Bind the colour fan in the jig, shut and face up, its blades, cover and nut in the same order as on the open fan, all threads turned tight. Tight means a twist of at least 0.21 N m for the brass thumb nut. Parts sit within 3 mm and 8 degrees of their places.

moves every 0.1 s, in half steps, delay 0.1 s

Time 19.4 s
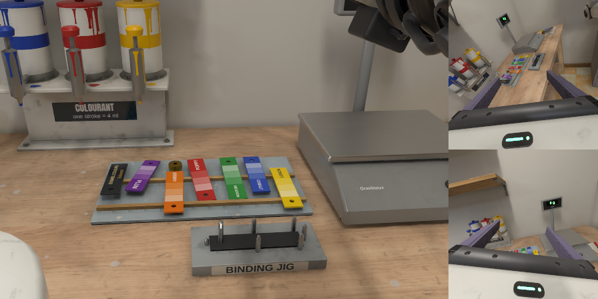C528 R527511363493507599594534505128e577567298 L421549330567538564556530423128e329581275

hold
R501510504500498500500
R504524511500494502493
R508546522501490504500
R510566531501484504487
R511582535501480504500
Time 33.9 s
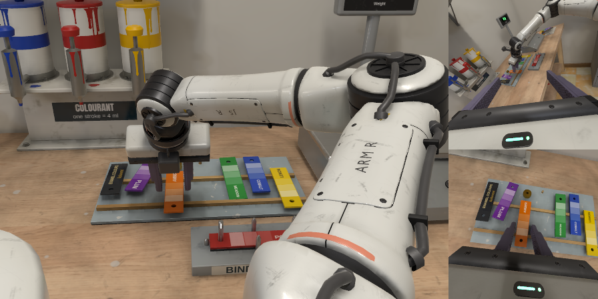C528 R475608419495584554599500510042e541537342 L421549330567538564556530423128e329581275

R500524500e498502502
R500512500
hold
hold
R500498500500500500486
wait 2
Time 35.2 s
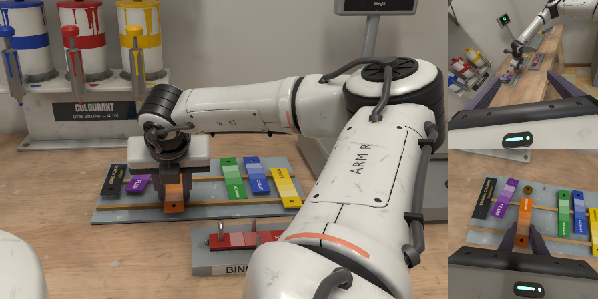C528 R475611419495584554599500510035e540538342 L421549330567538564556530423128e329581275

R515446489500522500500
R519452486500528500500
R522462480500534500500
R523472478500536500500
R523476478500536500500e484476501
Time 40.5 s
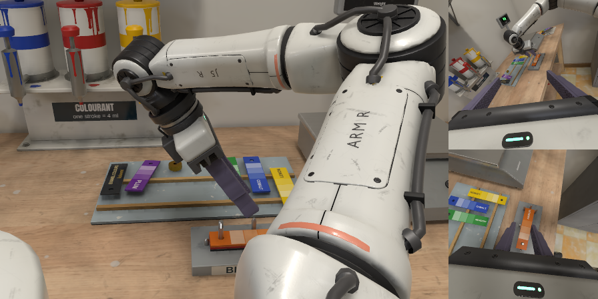C528 R510595388553584513524500403042e538527340 L421549330567538564556530423128e329581275

R521502537500462500500e532502482
R521502535500464500500e533502480
R521502535500462500500e535506479
R519502537502462500500
R520502535502462500500
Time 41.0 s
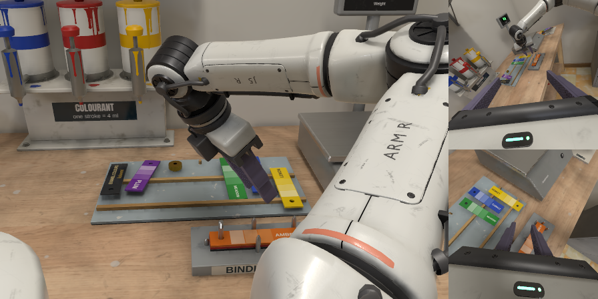C528 R516595398545584530557499418042e547528335 L421549330567538564556530423128e329581275

R520502535500462500500
R520502535500464500500
R520502535500464500500
R518502534500462500500
R518502534502462500500
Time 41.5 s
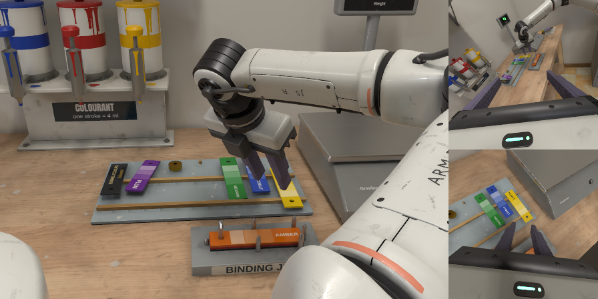C528 R521596407531584544582500443042e557533328 L421549330567538563556530423128e329581275

R518502532502462500500
R518502532500462500500
R518502532500462500500
R518502532500464500500
R518504530500464500500
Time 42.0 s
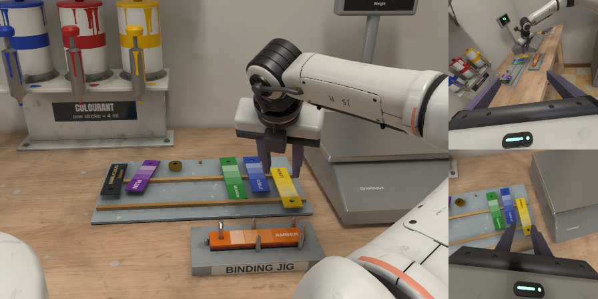C528 R526596417512584553597500477042e564539322 L421549330567538563556530423128e329581275

R516506530502464500500
R515508528502466500500
R511520518500476498500
R506528509500486498500
R503524505
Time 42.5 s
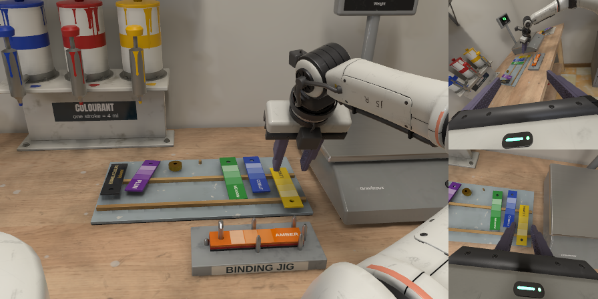C528 R531599424496584554600500507042e566542320 L421549330567538564556530423128e329581275

R502512500500498500500
R498504500
hold
hold
hold
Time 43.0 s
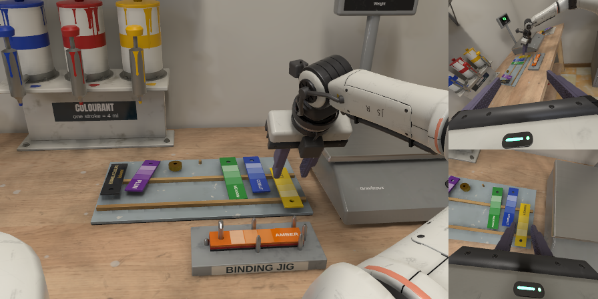C528 R531602425495584554599500510042e567543320 L421549330567538564556530423128e329581275

R500512500
R500526500
R502534500
R502536500
R500532500
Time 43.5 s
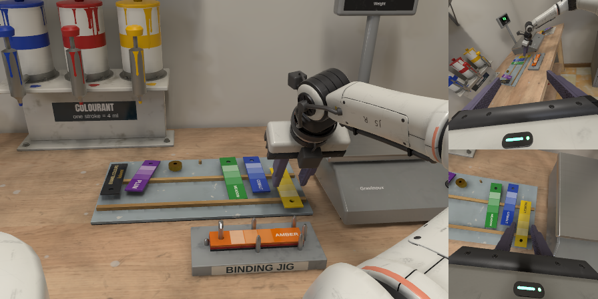C528 R531608425495584554599500510042e566544320 L421549330567538564556530423128e329581275

R500524500502500500500
R500512500
hold
hold
R500500500500500500486
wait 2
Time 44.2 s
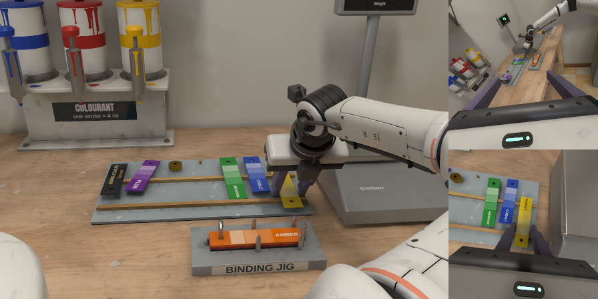C528 R531613425495584555599500510042e567545321 L421549330567538564556530423128e329581275

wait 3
R500500500500500500490
hold
hold
R500482500
R498462500500502500500
R495448493500512500500
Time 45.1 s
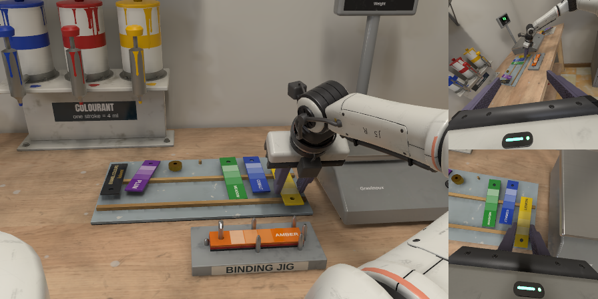C528 R531610425495584555599500510035e567545320 L421549330567538564556530423128e329581275

R493444486498522500500
R489452482500530500500
R488464477500534500500
R487470475500534500500
R485474474500536500500e483474515
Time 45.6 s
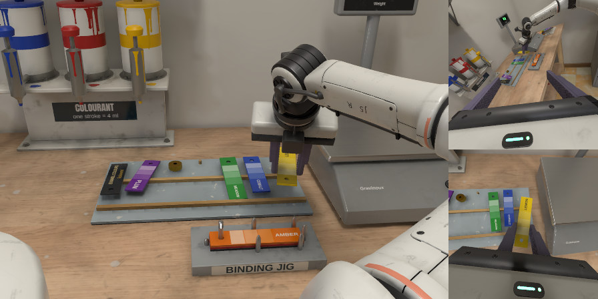C528 R529597420508584554599500485035e566542321 L421549330567538564556530423128e329581275

R485480472500536500500
R486488471498536500500
R482494468498536500500
R480498467500536500500
R480500465500536500500
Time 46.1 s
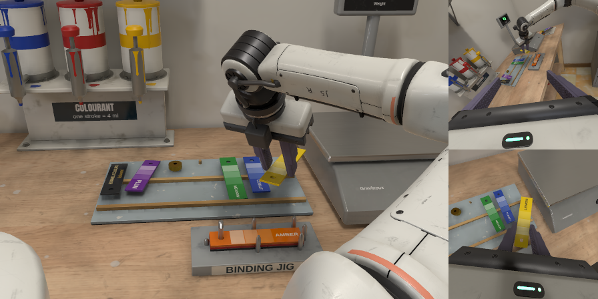C528 R524593412526584548588500452035e560536326 L421549330567538564556530423128e329581275

R482500466500536500500
R480502465500536500500
R479502465498536502500
R479500465498536502500
R481500463500536500500e465480520
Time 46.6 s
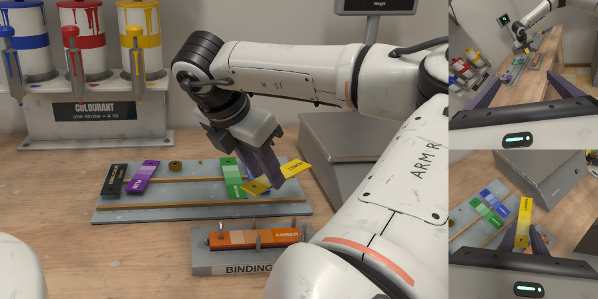C528 R518593402541584536566500425035e552532332 L421549330567538564556530423128e329581275

R481500463500536500500
R479498465500536500500
R479500465498534500500
R479500463498534500500
R477500463500536500500
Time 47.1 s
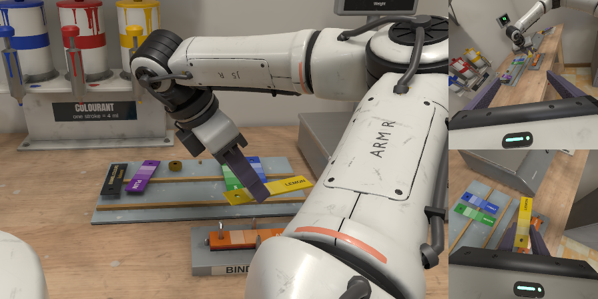C528 R513593392551584520537500407035e542529338 L421549330567538564556530423128e329581275

R477502465500534500500
R482508470500530500500e474490509
R486514477500522500500e477482503
R492516488500512500500
R498518498
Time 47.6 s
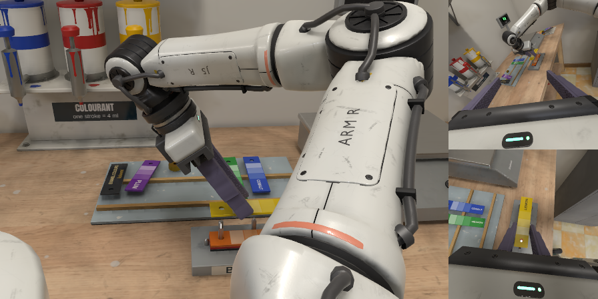C528 R507595384555583506511500401035e534526341 L421549330567538564556530423128e329581275

R502516500
R500510500500500502500
hold
R500502500
hold
hold
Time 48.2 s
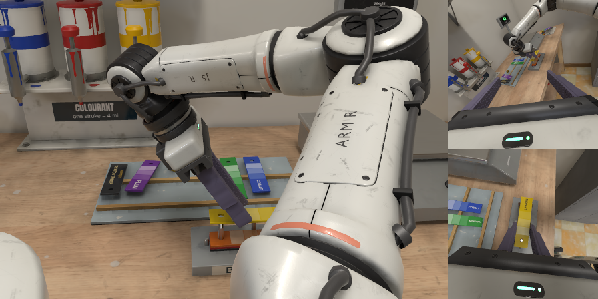C528 R507598384554584505510500400035e534527342 L421549330567538564556530423128e329581275

R500504500
R500510500
R500514500
R500518500
R500522500
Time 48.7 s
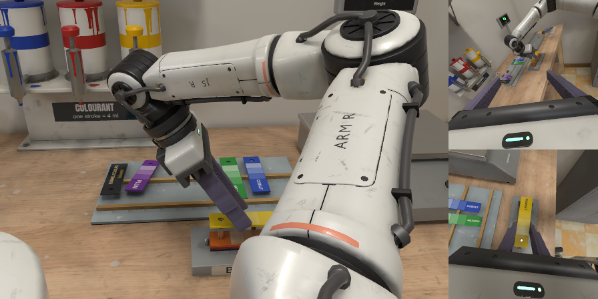C528 R507601384554584505510500400035e534528342 L421549330567538564556530423128e329581275

R500522500
R500524500
R500528500500500500510
R500518500500500500507
hold
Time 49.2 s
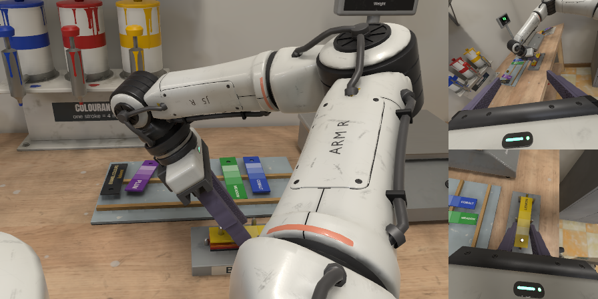C528 R507607384554584505510500400035e534531343 L421549330567538564556530423128e329581275

hold
R500500500
hold
hold
hold
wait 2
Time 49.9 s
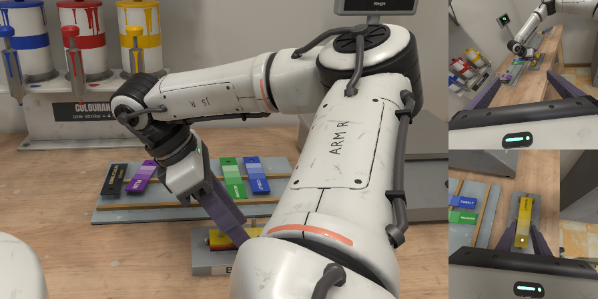C528 R507608384554584505510500400042e534531343 L421549330567538564556530423128e329581275

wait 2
R500482500
R500462502500498500500
R499444514500490500500
R500438529500480498500
R500458541500472498500
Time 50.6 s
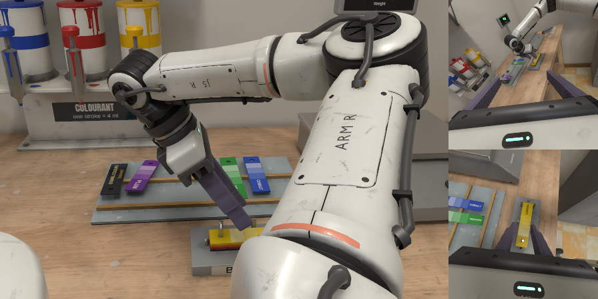C528 R507598386554584508515500401042e534529342 L421549330567538564556530423128e329581275

R498484549502468498500e501488494
R498498551502466498500
R498502551502464498500
R497502553502464498500
R497502553502464498500
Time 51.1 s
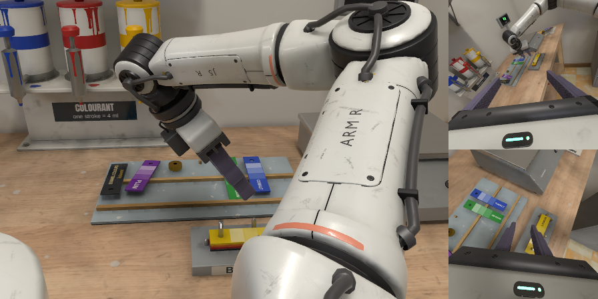C528 R507595399550583526546501411042e535526341 L421549330567538564556530423128e329581275

R498502551502464498500
R498502551502464500500
R496500550502464500500
R494500550504464499500
R494502550504464499500
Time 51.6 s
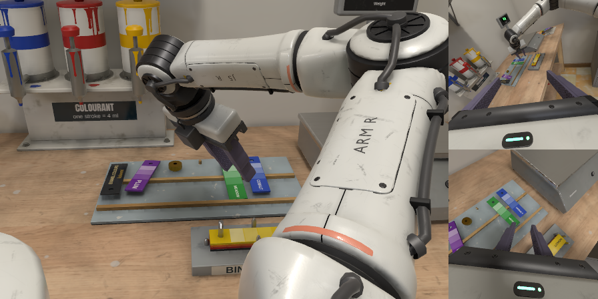C528 R506595414538582543573501432042e539528340 L421549330567538564556530423128e329581275

R496502548502464500500
R496500548502464500500e516504493
R494500548502464498500
R494500548502464498500
R494504548502464500500
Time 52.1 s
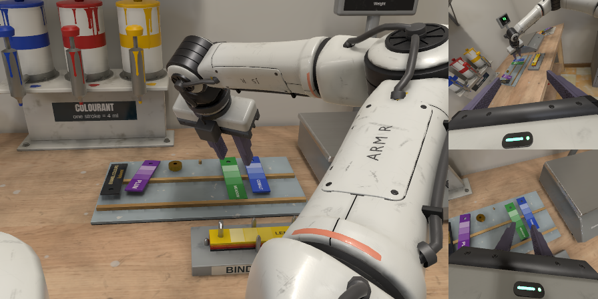C528 R505595427522581555592501461042e543530338 L421549330567538564556530423128e329581275

R492502547502464500500
R494502548502464498500
R494500548502464498500
R493502545502464498500
R494504542502466498500
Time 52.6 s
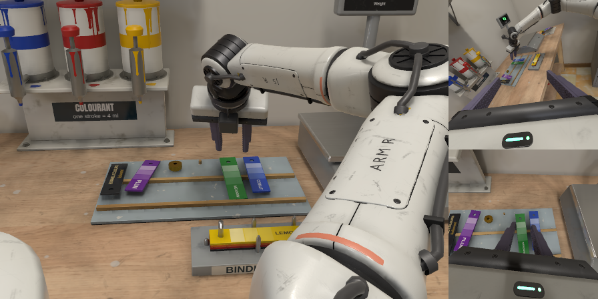C528 R503596441503580560600501495042e544535339 L421549330567538564556530423128e329581275

R494510538502470500500
R496520528502480500500
R499528514502488498500
R499520506
R500510502
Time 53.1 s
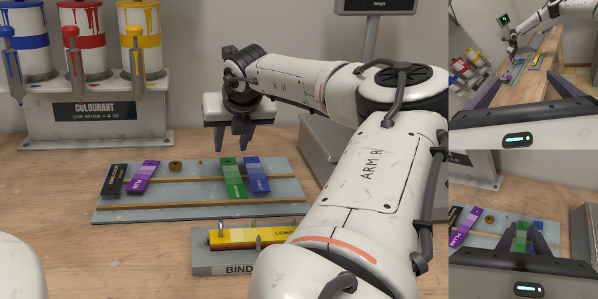C528 R502601448491579560599500515042e543540341 L421549330567538564556530423128e329581275

hold
R500502498
hold
hold
R500512502
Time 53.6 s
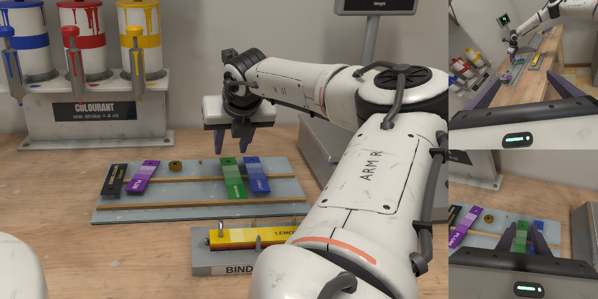C528 R502601448491579561599500515042e543540341 L421549330567538564556530423128e329581275

R500526502500500502500
R500536500
R502536500
R500532500
R500522502e495502503
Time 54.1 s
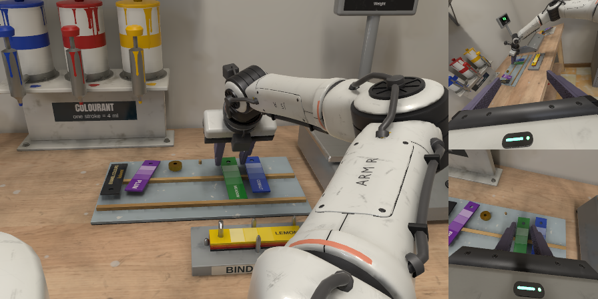C528 R502609448490579560599500515042e543543342 L421549330567538564556530423128e329581275

R500512500
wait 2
R500500500500500500486
hold
R500500500
hold
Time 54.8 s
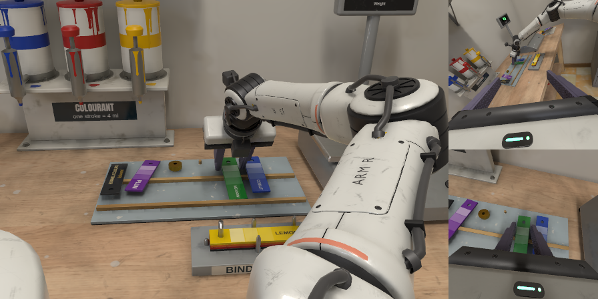C528 R502611448490579561599500515041e542543342 L421549330567538564556530423128e329581275

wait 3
R500500500500500500490
hold
hold
R500482500
R500462498500498500500
R499446485498486500500
R497444473498476498500
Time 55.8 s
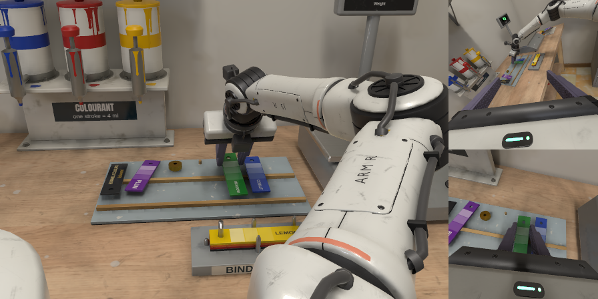C528 R502607448490579561599500516035e543542341 L421549330567538564556530423128e329581275

R497452463498468498500
R497464456498464498500
R497472454498464500500
R497478453498462500500
R498484449498462498500
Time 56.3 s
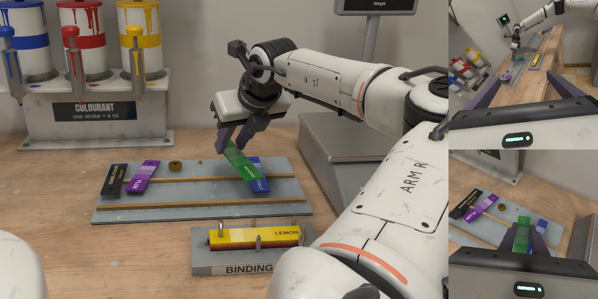C528 R502595438474580554590499544035e553541334 L421549330567538563556530423128e329581275

R499492445496462497500
R497496442496462497500
R497500442498462498500
R500502441498464498500
R502500441496464499500
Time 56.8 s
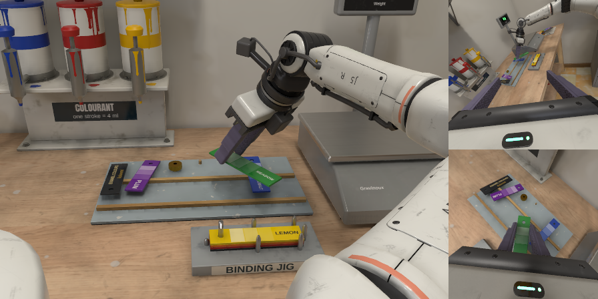C528 R501593423459581541568498573035e561543327 L421549330567538563556530423128e329581275

R502500441496462497500
R500502439498462498500
R502502439498462498500
R504500442496462497500
R502500439496462497500e506494491
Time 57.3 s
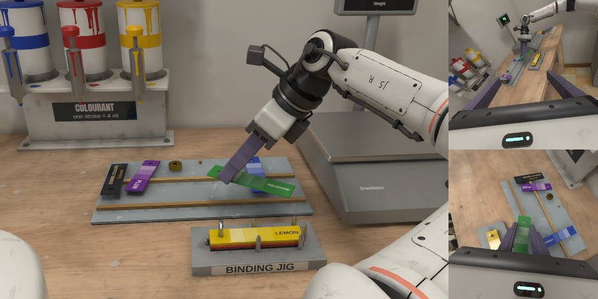C528 R501593406449583523538498593035e566546322 L421549330567538563556530423128e329581275

R502500439498464498500
R502500439498464498500
R504502440496464497500
R504506450496468499500
R502510460498474500500
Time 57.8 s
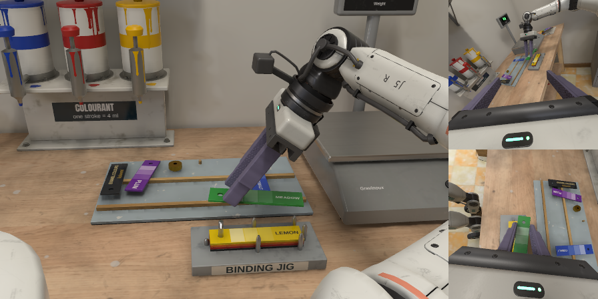C528 R502593389446584502503499600035e568546319 L421549330567538564556530423128e329581275

R503516476498486498500
R502520492
R500518500500498500500
R500512502
R500506500
